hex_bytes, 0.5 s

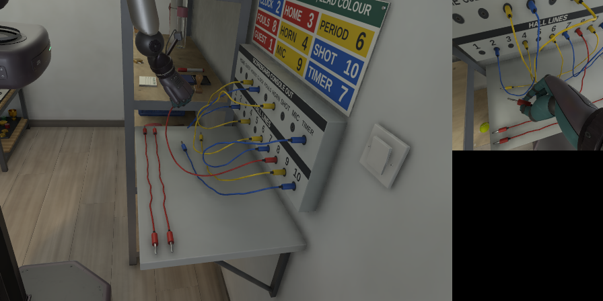R -101 415 986, -15 79 59, 88 38 -29, 2, tips 17 35 124, 16 59 126, 7 45 62, -10 43 55, -22 42 51. Base. Camera 607, 7 51 86, 99 -13 0

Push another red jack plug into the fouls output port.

8689ED42A6839A7C0BFFF800800800800800800800800800800800800800800800800800800
